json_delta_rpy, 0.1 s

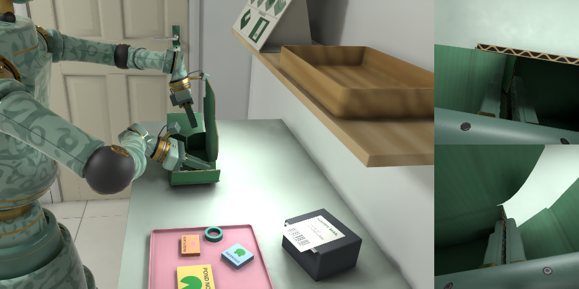R 573 -149 854, 90 -10 -42, -11 -99 0, 2. L 581 75 894, 29 -18 -94, -15 -98 14, 14. Base. Camera 373 -1041 1366, 23 87 -43, 97 -24 3

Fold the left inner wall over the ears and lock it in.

{"right": {"grip": 0.00}, "left": {"position": {"x": 1.9, "y": 15.0, "z": 7.8}, "rotation": {"roll": -2.7, "pitch": 0.2, "yaw": -0.8}, "grip": 0.10}}
